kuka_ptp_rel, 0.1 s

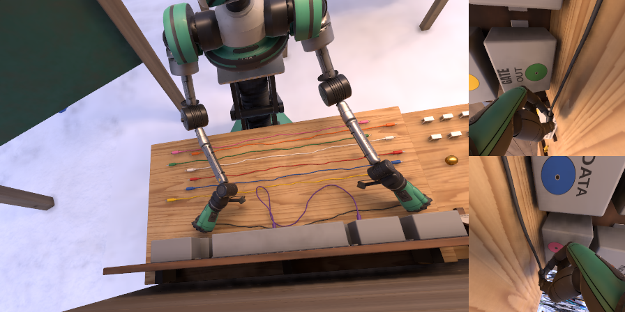R joints 40 8 -30 61 -37 -77 17, 622 -295 36, -9 -79 -61, 99 -12 1, 0, tips 15 37 123, 16 59 124, 7 45 63, -10 42 56, -22 42 51. L joints 39 15 6 53 -38 -46 -7, 625 536 33, -6 78 -63, -100 -9 -1, 0, tips 14 -39 124, 15 -63 125, 7 -44 70, -9 -40 62, -20 -39 56. Torso joints 290. Base. Camera 750 26 1021, -37 -14 -92, 8 98 -18

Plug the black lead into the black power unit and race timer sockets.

R: PTP_REL {A1 -0.48, A2 0.13, A3 0.07, A4 2.02, A5 0.06, A6 -1.26, A7 -0.91}
L: PTP_REL {A1 -0.29, A2 -0.21, A3 0.07, A4 1.82, A5 0.57, A6 -1.28, A7 -1.09}
L: GRIP(0.5)
L: SET_middle({middle_x 0.0, middle_y -0.1, middle_z -1.8})
L: SET_ring({ring_x -0.9, ring_y 0.1, ring_z -2.6})
